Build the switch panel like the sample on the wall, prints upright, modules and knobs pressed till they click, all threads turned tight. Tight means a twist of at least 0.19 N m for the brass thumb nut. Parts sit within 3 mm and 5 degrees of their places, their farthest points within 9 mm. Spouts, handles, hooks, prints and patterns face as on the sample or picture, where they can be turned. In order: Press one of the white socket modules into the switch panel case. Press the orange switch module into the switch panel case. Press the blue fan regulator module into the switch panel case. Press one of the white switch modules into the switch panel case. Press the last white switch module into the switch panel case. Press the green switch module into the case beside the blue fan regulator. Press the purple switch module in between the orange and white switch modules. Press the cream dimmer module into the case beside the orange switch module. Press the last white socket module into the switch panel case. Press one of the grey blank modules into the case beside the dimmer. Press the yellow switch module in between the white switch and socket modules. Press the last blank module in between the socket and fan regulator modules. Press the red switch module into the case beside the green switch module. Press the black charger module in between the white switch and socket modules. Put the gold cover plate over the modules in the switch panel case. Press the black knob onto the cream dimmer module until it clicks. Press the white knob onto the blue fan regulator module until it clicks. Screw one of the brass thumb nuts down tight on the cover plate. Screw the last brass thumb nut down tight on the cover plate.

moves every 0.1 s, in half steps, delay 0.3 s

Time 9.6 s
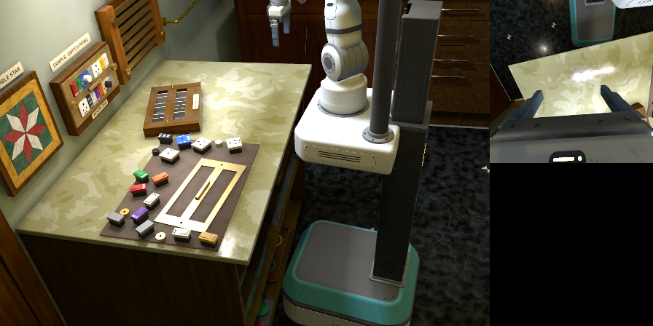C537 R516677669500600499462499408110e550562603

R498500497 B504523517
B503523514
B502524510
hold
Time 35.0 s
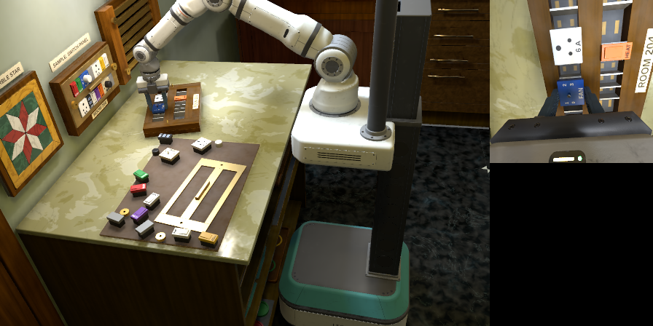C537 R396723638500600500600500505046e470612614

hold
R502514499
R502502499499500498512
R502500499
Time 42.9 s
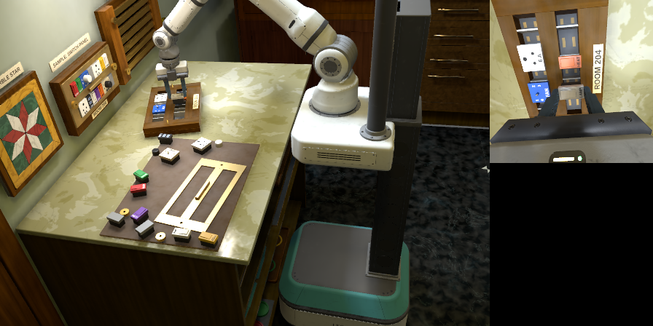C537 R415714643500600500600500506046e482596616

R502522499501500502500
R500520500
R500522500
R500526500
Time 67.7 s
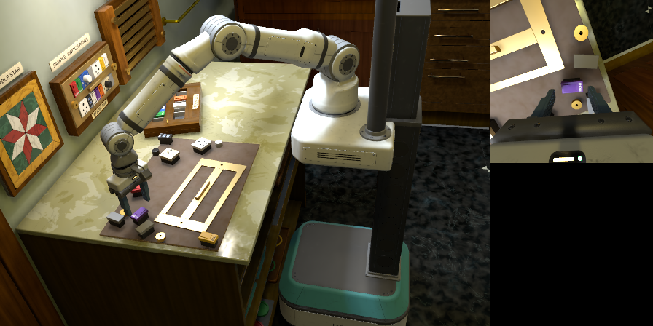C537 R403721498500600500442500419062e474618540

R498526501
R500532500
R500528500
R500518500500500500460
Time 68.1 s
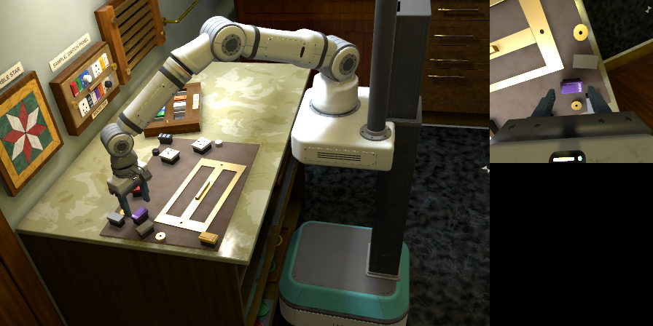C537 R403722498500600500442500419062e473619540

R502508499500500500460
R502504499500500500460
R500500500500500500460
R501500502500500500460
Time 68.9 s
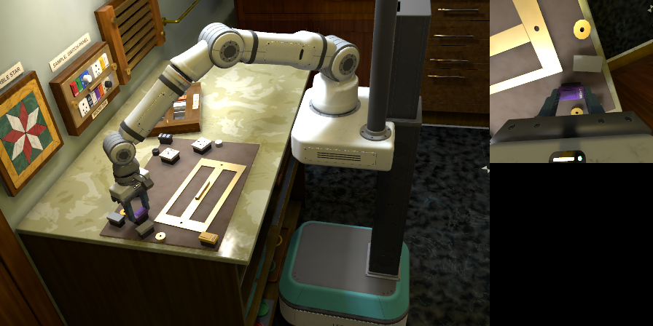C537 R403728498500600500442500419046e472622540

R504454523500490500500
R504436544500482500500
R506430575500468500500
R510440602500456500500
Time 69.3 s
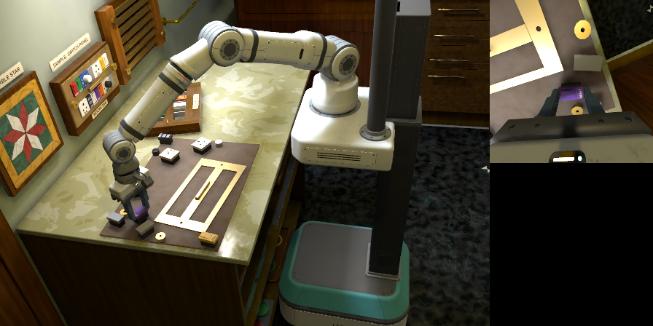C537 R403726499500600500442500418046e473621540

R513464624502448499500
R514484635502444499500
R514496639502442499500
R514498642502440499500
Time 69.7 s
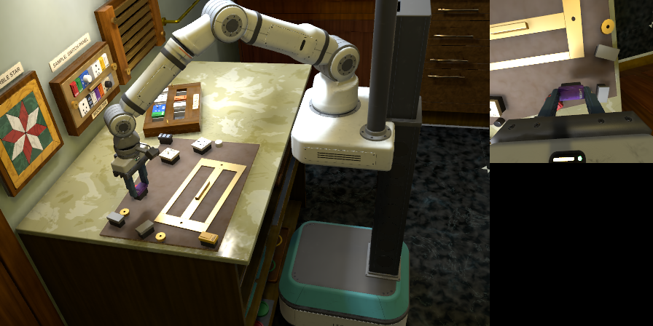C537 R404713513500600499461499408046e476607549

R514500642502440499500
R514500639502440499500
R514500639500440500500
R514500639500440500500
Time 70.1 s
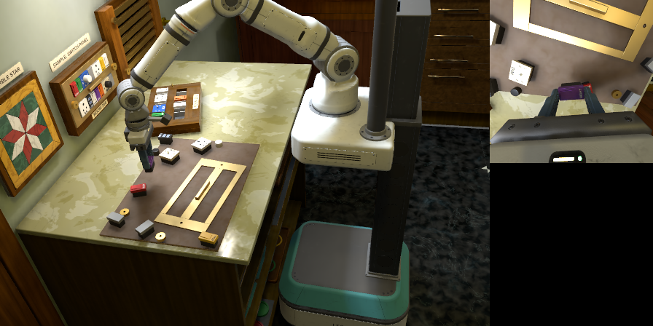C537 R406711541500600500501500400046e478597564

R514500642502440499500
R513500640503438501500
R513498640503438501500
R514498639502440499500
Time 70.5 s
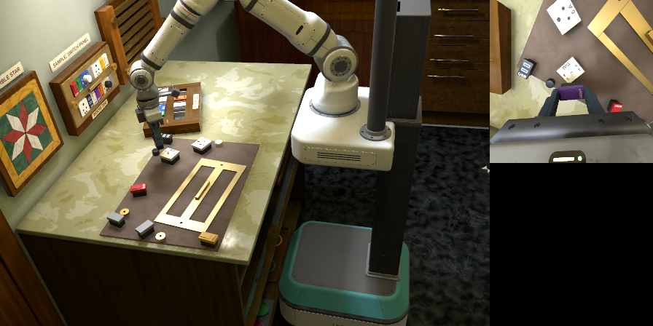C537 R409711570500600499543499410046e480592579

R514500639502440499500
R514500639500440500500
R514500639500440500500
R513500637502440499500
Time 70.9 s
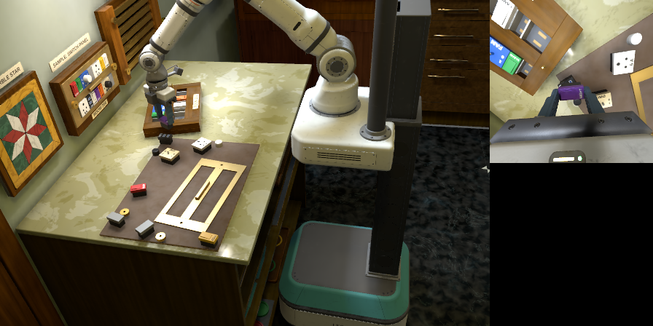C537 R411711600500600500577500436046e481590593

R511502629503444501500
R510504616503450501500
R509508589500462500500
R507512561500474500500
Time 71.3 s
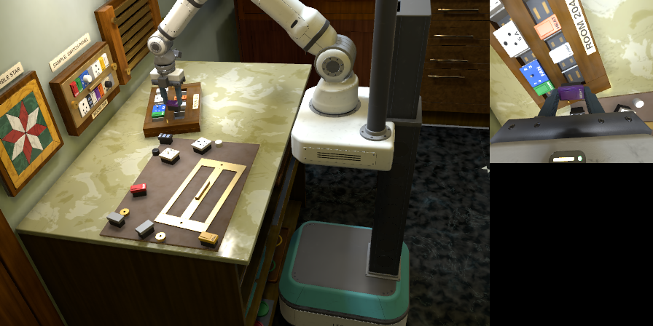C537 R414711629500600499596500474046e482592608

R502512531502486499500
R500506512502494499500
R501502502500498500500
hold
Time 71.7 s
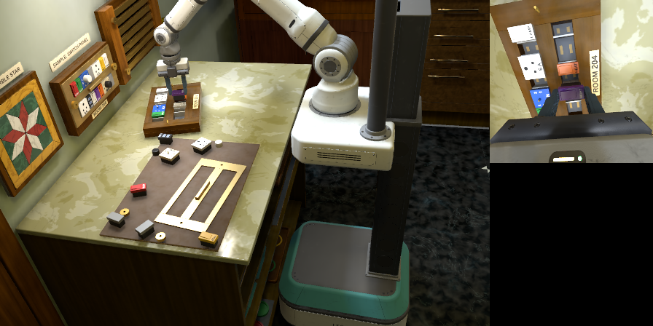C537 R415713648500600499600500502046e483597618

hold
hold
R497506499
R497512499501500502500
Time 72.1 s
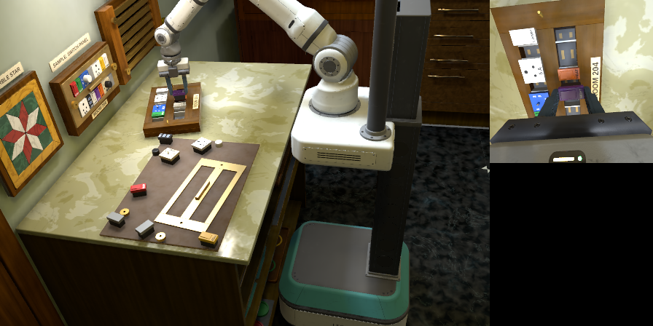C537 R416714650500600500600500505046e482597619

R497520499
R498522501
R498522501
R500520500
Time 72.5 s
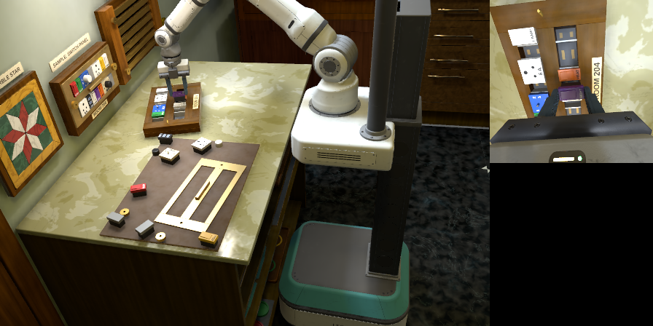C537 R415715650500600500600500505046e482598620

R500520500
R500524500
R500526500
R500534500
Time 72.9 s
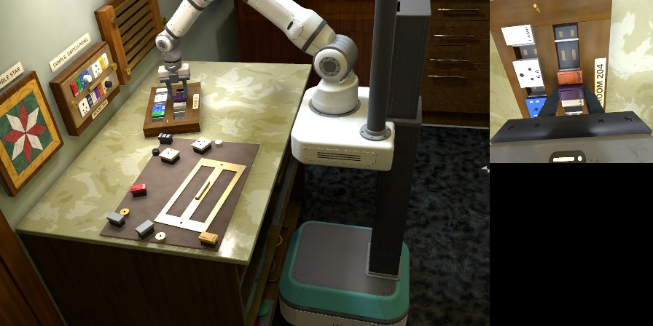C537 R415720650500600500600500505046e480600620

R500532500
R500540500
R500544500
R500540500
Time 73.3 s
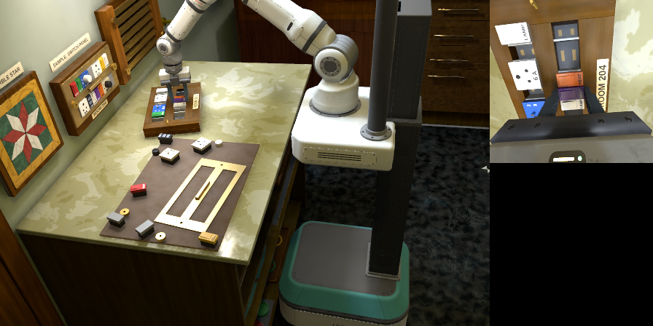C537 R415723650499600500600501505046e479602621

R500540500502500499500
hold
hold
R500520500
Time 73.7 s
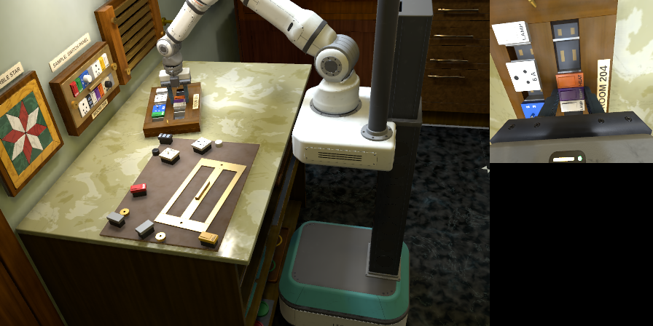C537 R415724650499600499600501505046e478604621

R500504500502500499512
R500500500
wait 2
R502496499
R500490496
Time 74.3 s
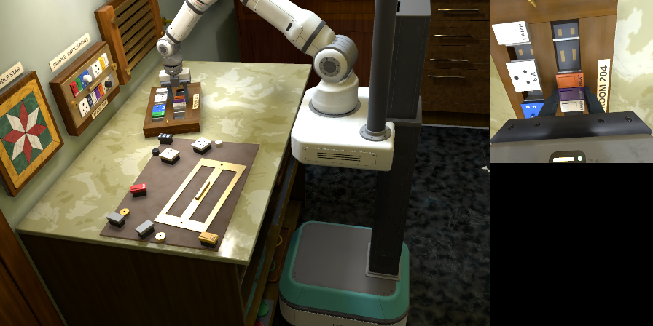C537 R415724650500600500600500505046e479603621

R500480488500496500500
R500470468500488500500
R501464444500480500500
R500472410500470500500
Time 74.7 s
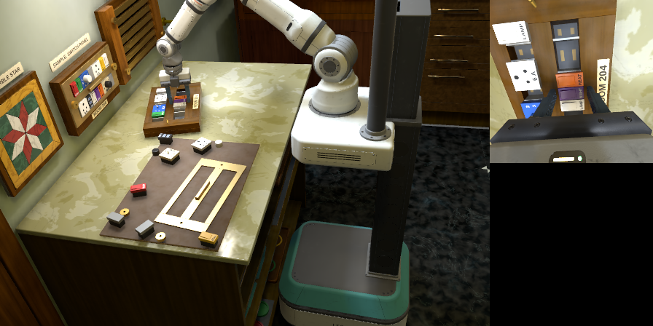C537 R415724649500600500600500505058e479602621

R499488388500462500504
R499498372500456500500
R499500365499454498500
R500500362499452498500
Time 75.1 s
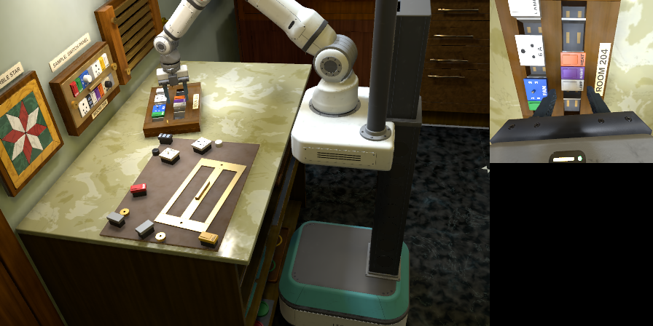C537 R415717638499600500598500518058e481596614

R497500361500452500500
R497500361500454500500
R498502363500454500500
R498504375500456500500
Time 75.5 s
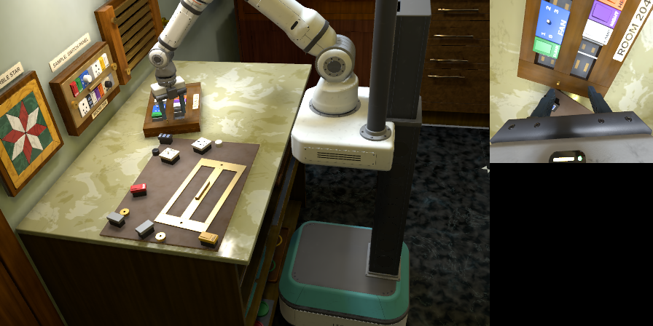C537 R415717611500600500587500549062e480592599

R499510388497462499500
R500514415497470499500
R500518443498480501500
R499516470500490500500
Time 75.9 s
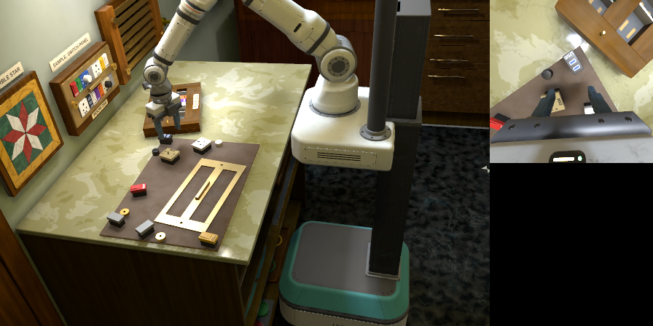C537 R415717586500600501569499572062e480591584

R500510488500496500500
hold
R500500500
R500500500
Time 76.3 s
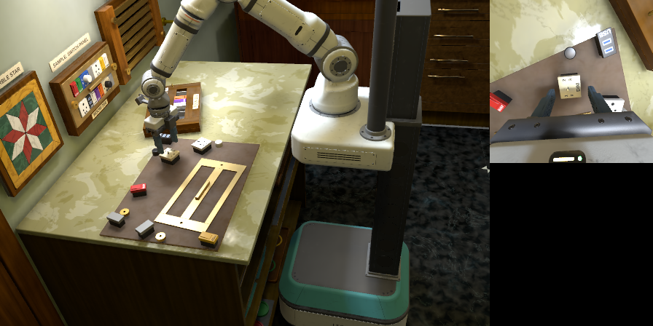C537 R415721570500600501554500584062e478594577

hold
hold
R500504500
R500512500497502499500
R500522500
